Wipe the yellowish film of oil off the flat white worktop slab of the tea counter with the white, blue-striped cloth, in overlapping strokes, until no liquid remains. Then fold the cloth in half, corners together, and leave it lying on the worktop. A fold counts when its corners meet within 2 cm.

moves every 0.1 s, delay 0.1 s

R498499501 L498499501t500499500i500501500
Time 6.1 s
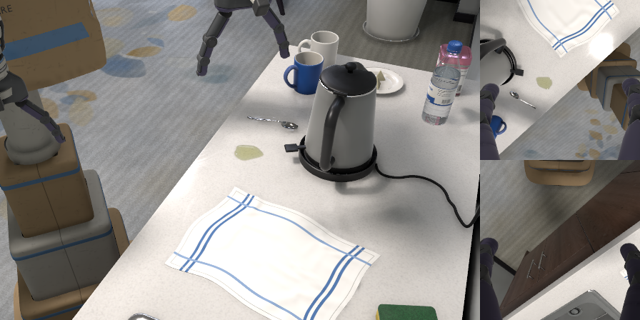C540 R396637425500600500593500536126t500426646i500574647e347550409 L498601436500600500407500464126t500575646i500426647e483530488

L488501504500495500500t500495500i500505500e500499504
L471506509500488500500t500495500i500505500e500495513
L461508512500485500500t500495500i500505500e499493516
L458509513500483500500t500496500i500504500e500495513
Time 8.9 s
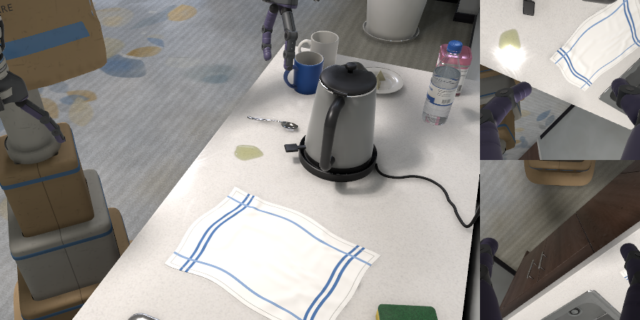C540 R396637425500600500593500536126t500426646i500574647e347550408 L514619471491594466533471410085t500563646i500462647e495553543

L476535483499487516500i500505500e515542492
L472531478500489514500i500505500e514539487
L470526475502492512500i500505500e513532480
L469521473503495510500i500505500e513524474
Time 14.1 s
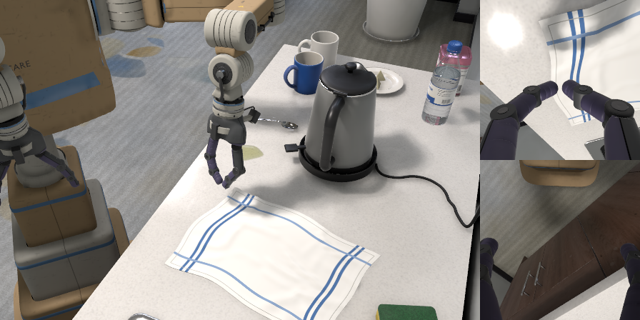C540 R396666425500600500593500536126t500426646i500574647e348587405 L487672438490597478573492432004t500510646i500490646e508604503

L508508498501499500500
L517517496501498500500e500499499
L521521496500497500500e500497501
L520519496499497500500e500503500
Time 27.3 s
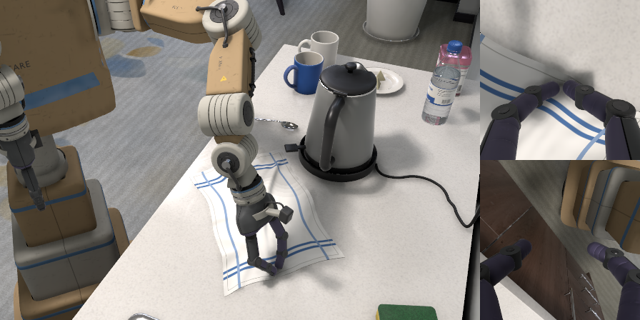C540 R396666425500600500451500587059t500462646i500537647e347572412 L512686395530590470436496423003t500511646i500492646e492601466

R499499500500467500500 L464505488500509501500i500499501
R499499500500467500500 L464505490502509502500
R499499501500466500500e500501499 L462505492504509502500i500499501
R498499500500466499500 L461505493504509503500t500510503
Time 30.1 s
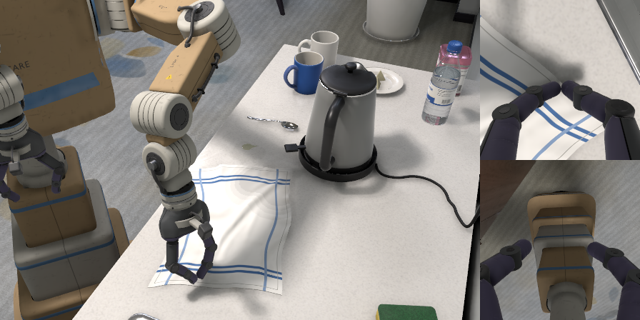C540 R395666425499600501404499472059t500462646i500537647e347571413 L476681388513595472423492437000t500509645i500494645e482597456

L507491528500484507500
L508494531500484507500
L507495532501484508500
L507495532501483508500
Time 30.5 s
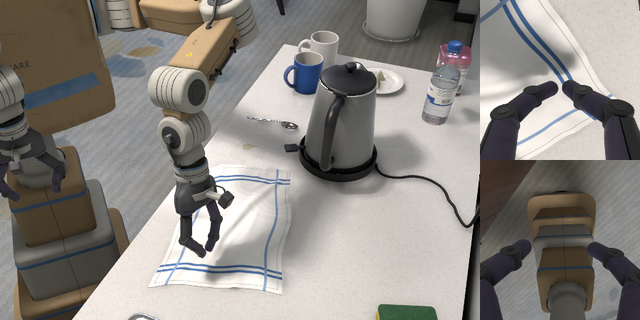C540 R396666425499600500404499472059t500462646i500537647e347571413 L480678401509596474441484421003t500510646i500490646e491595465

L507494531501483507500
L507494532501483507500
L507495532501483508500e513496527
L508496533501483508500e512494529
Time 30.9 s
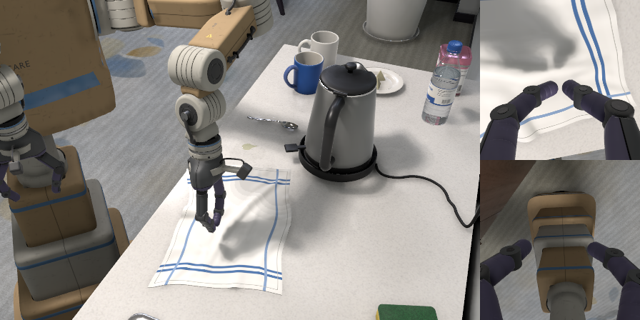C540 R395666425499600500404499472059t500462646i500537647e347571413 L483676415505597476466479408004t500510646i500490646e499596477

L507497532501483507500
L507499531501483507500
L507501530501483507500
L507501530501483507500
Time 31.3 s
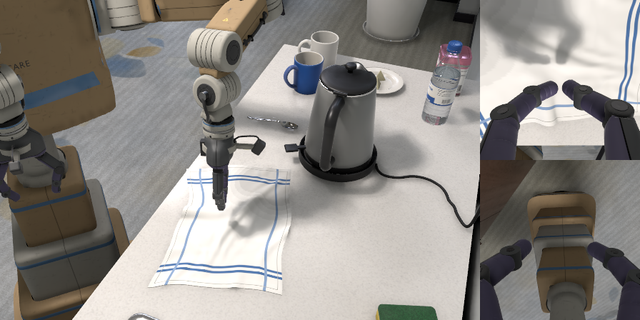C540 R395666425499600500404499472059t500462646i500537647e347571413 L487676429500597477493477403004t500510646i500490646e504596491

L506502531501483507500
L506502530501483507500
L506503530501483507500
L506503530501483507500
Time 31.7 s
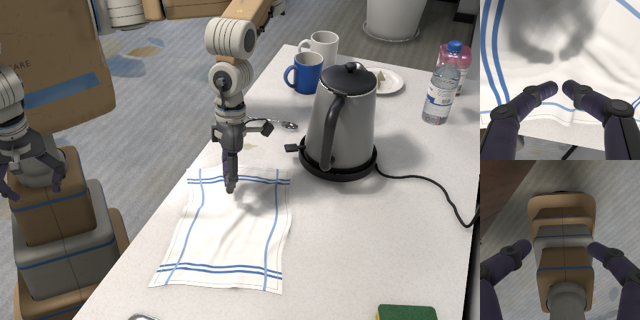C540 R395666425499600500404499472059t500462646i500537647e347571413 L490677442495597477522479405004t500510646i500490646e507600506

L507503530502484507500
L507502529502484506500
L506502530501483506500
L504502523500487505500
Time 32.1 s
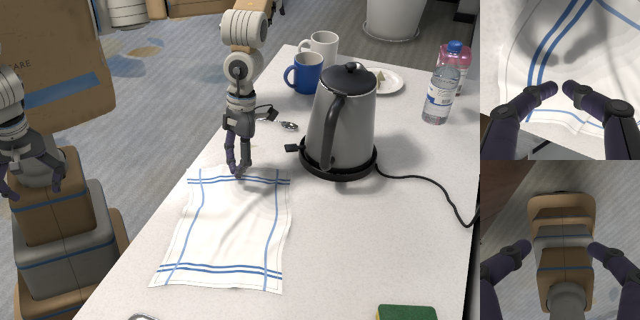C540 R395666425499600500404499472059t500462646i500537647e347571413 L493679454491597477545483412004t500510646i500490646e507605521

L501500511
L499499502
L499499500501500500500
L499498500
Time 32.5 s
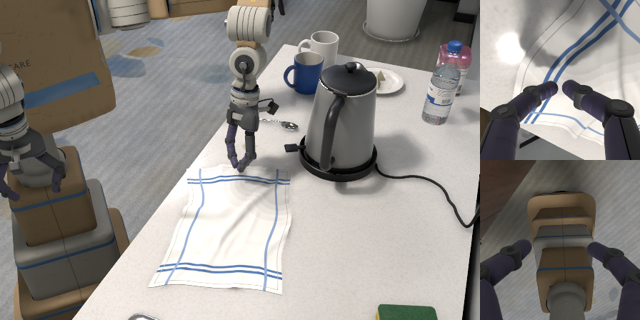C540 R395666425499600500404499472059t500462646i500537647e347571413 L494680460490597476555485418004t500510646i500490646e506607528

hold
L498503501
L498511501
L499514501
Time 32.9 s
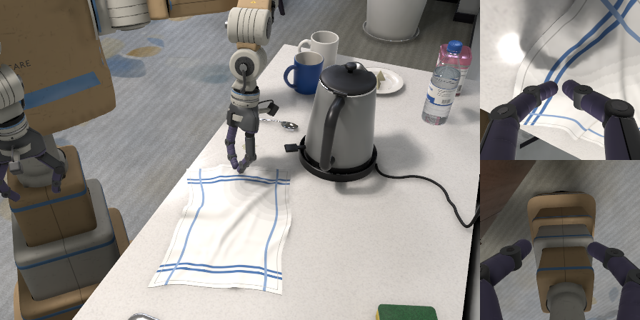C540 R395666425499600500404499472059t500462646i500537647e347571413 L494681459490597477556486418004t500510646i500490646e506607528

L499513500
L499509501
L499504501
L500504503
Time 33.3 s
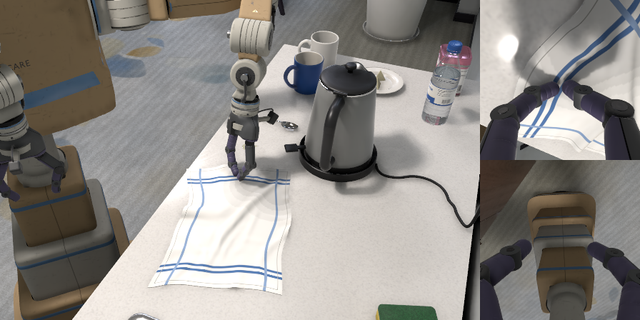C540 R395666425499600500404500472059t500462646i500537647e347571413 L494686460489597477555486418002t500510646i500492645e506608527

L502503508
L505503517i500496503
L508503527
L508503533i500493504
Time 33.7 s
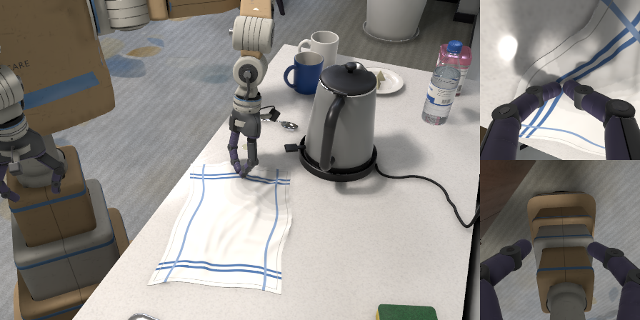C540 R395666425499600501404499472059t500462646i500537647e347571413 L495686462490596476555485418001t500511646i500494645e505609531

L508503535i500492504
L508503534t500498499i500491504
L508503534i500489504
L509503534i500488505e487496524
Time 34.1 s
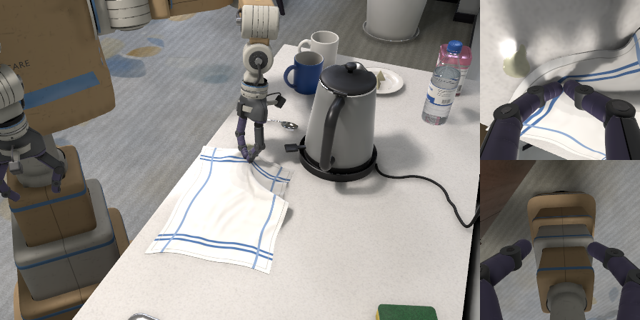C540 R395666425499600500404499472059t500462646i500537647e347571413 L500686477490596475555485418000t500511646i500495645e499613544

L511503534i500487505e488491521
L512503532t500498500i500486506e488489517
L511503526i500485506e491487511
L502503522i500484506e492489511
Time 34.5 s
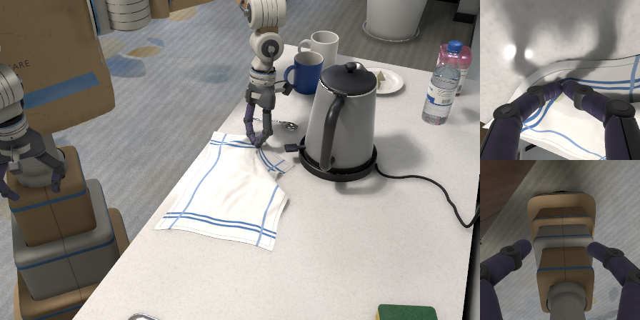C540 R395666425499600500404500472059t500462646i500537647e347571413 L505686488490596475555485418000t500511646i500495645e493610554

L485503520i500483506e488490514
L475503519i500482506e486492516
L473503516t500498499i500481506
L487503509i500480506
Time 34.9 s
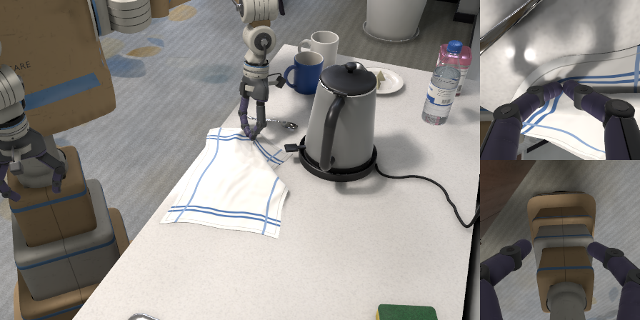C540 R396666425499600500404499472059t500462646i500537647e347572413 L501686496491597476555485418000t500511646i500495645e487605561

L508503500i500479507
L522503496i500478507
L526504494t500501500
L514505499t500501500i500491503
